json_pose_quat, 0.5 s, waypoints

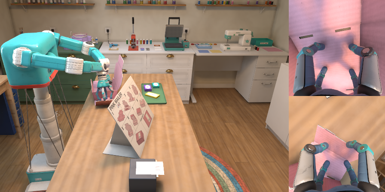R 457 -192 55, 12 -36 -93, -99 5 -15, 59, tips 0 -37 124, 39 0 124, 0 36 123, -36 0 123. L 444 53 15, -1 0 -100, 74 67 -1, 80, tips 0 46 123, 47 0 123, 0 -47 123, -59 0 123. Base. Camera 565 -1668 773, 10 90 -43, 99 -10 1
{"right": {"position": [0.457, -0.192, 0.055], "rotation": [0.080, 0.666, -0.721, 0.175], "gripper": 0.059, "thumb": [0.000, -0.037, 0.124], "index": [0.039, 0.000, 0.124], "middle": [0.000, 0.036, 0.123], "ring": [-0.036, 0.000, 0.123]}, "left": {"position": [0.444, 0.053, 0.015], "rotation": [0.004, -0.405, -0.914, 0.001], "gripper": 0.080, "thumb": [0.000, 0.046, 0.123], "index": [0.047, 0.000, 0.123], "middle": [0.000, -0.047, 0.123], "ring": [-0.059, 0.000, 0.123]}, "base": [0.000, 0.000, 0.000]}

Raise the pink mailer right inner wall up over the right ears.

{"right": {"position": [0.458, -0.186, 0.052], "rotation": [0.082, 0.667, -0.720, 0.175], "index": [0.010, 0.000, 0.113], "ring": [-0.037, 0.000, 0.123]}, "left": {"position": [0.443, 0.057, 0.000], "rotation": [0.010, -0.405, -0.914, -0.004], "gripper": 0.085, "thumb": [0.000, 0.047, 0.123], "index": [0.052, 0.000, 0.124], "middle": [0.000, -0.052, 0.124], "ring": [-0.034, 0.000, 0.122]}}
